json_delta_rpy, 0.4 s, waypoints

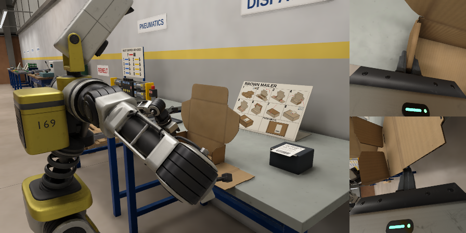R 382 -211 -20, 61 60 -52, 0 -65 -76, 0. L 496 98 33, 47 -1 -88, -2 -100 0, 9. Base. Camera -186 -832 431, 57 79 -23, 81 -59 -2

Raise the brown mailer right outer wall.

{"right": {"position": {"x": 17.7, "y": -3.0, "z": 17.9}, "rotation": {"roll": 0.8, "pitch": -0.9, "yaw": -0.8}}, "left": {"position": {"x": -0.1, "y": 0.0, "z": 0.1}, "rotation": {"roll": 0.1, "pitch": -0.2, "yaw": -0.1}, "grip": 0.00}, "base": {"forward": 0.0, "left": 0.1, "turn_left": 0.0}}
